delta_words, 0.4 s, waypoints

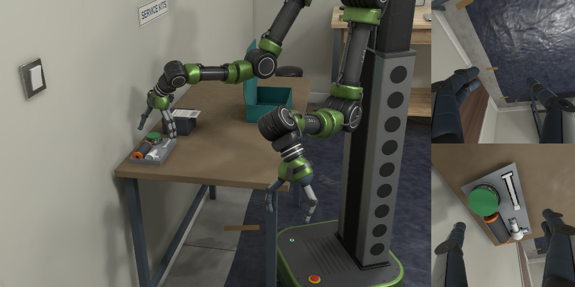R -254 711 1644, -13 98 -14, 87 4 -49, 126, tips 0 -76 146, 12 74 147, -12 74 147. L 161 702 1051, -15 98 -16, 83 3 -56, 79, tips 0 48 146, 12 -48 147, -12 -48 147. Base. Camera 1596, -2 43 90, 100 4 0

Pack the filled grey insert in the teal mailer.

R left 12 down 17 near 10 tipaway 2 ccw 15 tipright 3t500500500i500500500m500500499 L right 0 tipaway 0 open 1t500500500i500500500m500499500 B500500501
